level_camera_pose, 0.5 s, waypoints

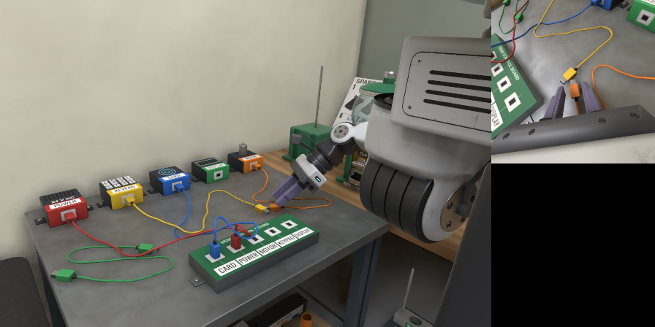R 99 399 796, -70 70 -10, -14 -1 99, 32. Base. Camera 1286, 1 36 93, 100 -3 0
R525600449430570490486499599032 B500500500

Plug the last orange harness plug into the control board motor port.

R525604449430571490485500599032
